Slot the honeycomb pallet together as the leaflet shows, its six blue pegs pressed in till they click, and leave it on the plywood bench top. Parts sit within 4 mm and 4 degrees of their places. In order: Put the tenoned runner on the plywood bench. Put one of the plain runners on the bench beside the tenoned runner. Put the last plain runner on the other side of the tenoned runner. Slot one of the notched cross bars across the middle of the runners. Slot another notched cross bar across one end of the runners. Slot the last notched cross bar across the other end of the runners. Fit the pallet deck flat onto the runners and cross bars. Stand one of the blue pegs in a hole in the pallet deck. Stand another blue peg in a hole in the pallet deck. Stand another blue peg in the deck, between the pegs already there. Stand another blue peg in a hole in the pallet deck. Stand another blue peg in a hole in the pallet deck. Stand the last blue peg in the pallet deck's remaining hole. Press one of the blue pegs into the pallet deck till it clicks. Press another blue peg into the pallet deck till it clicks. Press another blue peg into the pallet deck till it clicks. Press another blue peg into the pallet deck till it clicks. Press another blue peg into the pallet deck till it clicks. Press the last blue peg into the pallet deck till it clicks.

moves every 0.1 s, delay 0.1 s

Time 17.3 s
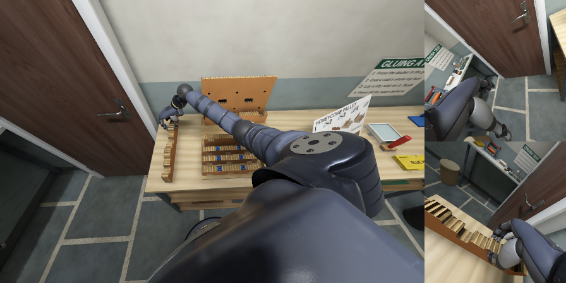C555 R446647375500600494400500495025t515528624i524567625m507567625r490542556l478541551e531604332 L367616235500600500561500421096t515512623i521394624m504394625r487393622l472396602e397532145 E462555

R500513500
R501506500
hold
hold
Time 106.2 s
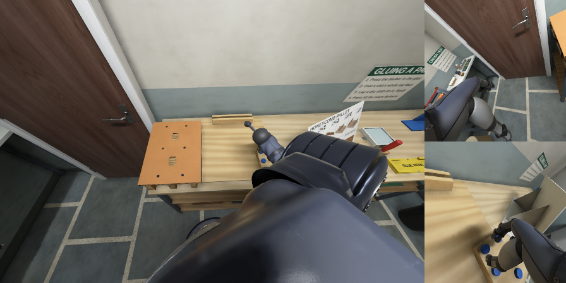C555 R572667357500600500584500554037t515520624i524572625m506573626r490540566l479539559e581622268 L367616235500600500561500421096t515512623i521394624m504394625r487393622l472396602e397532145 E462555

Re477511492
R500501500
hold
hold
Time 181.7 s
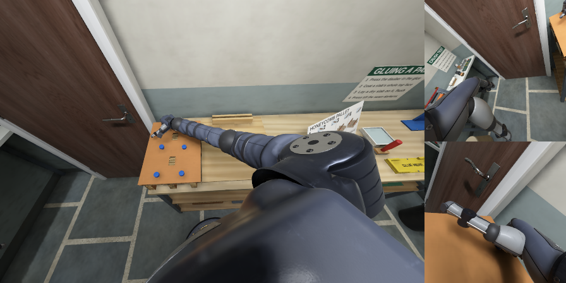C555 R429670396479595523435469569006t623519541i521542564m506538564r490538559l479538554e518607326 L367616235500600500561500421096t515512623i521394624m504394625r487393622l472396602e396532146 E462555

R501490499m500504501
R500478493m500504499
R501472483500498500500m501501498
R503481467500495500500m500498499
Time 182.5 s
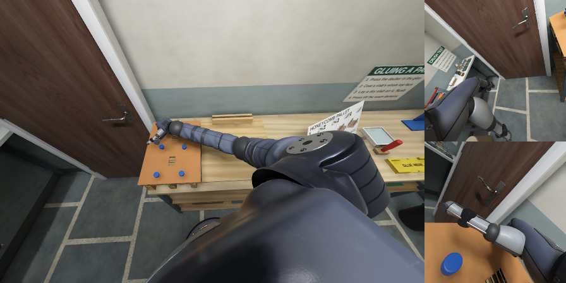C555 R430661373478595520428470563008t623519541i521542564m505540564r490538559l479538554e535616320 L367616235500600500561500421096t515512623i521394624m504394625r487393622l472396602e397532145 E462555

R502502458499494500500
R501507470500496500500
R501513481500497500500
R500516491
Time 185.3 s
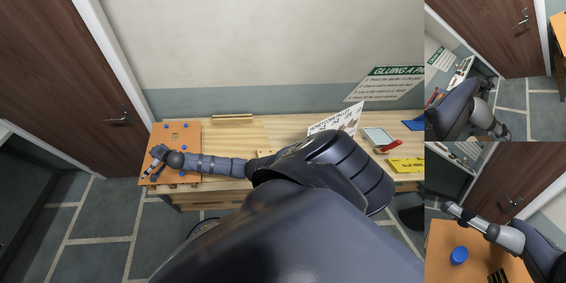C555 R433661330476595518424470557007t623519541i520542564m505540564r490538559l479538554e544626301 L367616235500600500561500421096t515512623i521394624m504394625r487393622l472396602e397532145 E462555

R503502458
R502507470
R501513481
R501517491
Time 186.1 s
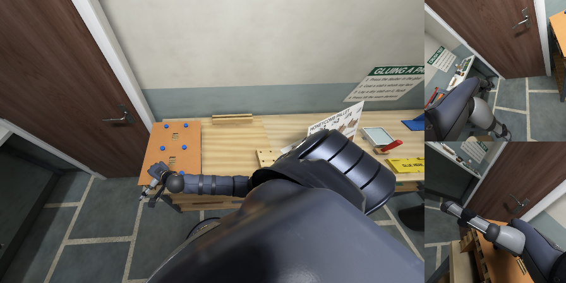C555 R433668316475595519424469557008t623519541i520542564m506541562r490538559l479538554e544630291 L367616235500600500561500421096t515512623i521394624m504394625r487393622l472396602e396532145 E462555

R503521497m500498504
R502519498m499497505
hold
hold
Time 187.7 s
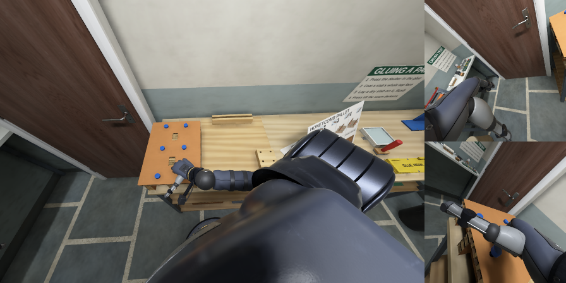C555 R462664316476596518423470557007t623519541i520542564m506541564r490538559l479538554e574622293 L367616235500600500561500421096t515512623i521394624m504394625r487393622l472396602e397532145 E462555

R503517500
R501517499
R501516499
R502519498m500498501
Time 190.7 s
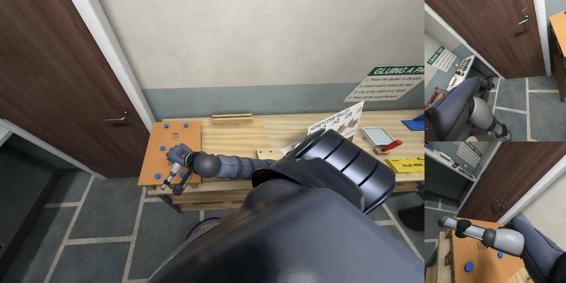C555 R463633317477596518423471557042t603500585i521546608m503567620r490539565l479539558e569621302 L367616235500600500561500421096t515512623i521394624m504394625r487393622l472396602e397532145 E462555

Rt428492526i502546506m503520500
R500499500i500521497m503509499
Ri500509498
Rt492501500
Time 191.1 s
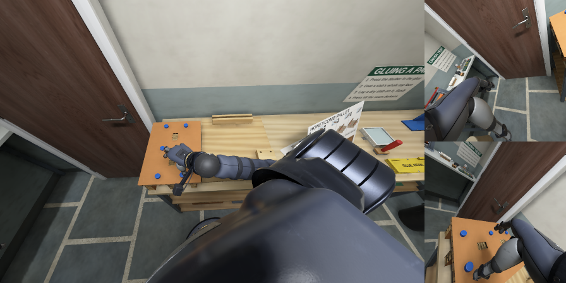C555 R463632317477596518423471557096t522487623i523604625m506604625r490540566l478539560e569621302 L367616235500600500561500421096t515512623i521394624m504394625r487393622l472396602e397532145 E462555

Rm500501500
Rt496500500
hold
hold
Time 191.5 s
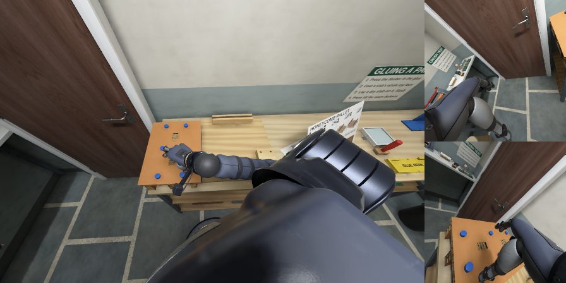C555 R463632317477596518423471557096t515487623i524606624m506606625r490540566l478539560e569621302 L367616235500600500561500421096t515512623i521394624m504394625r487393622l472396602e397532145 E462555

hold
hold
hold
hold
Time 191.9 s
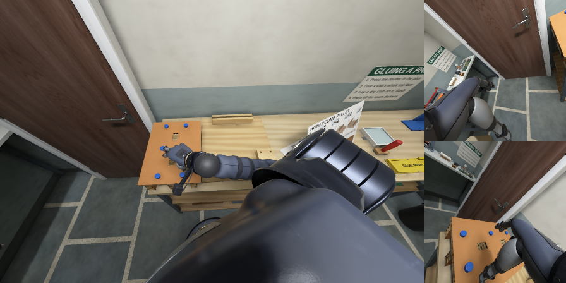C555 R463632317477596518423471557096t515487623i524606624m506606625r490540566l478539560e569621302 L367616235500600500561500421096t515512623i521394624m504394625r487393622l472396602e397532145 E462555

hold
hold
hold
hold
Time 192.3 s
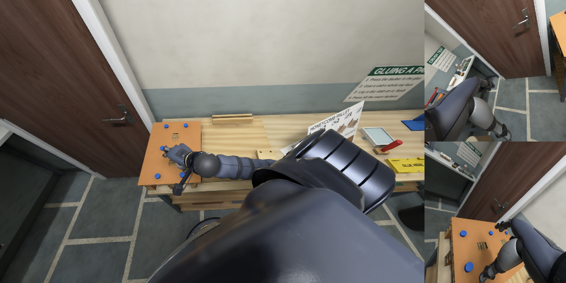C555 R463632317477596518423471557096t515487623i524606624m506606625r490540566l478539560e569621302 L367616235500600500561500421096t515512623i521394624m504394625r487393622l472396602e397532145 E462555

done
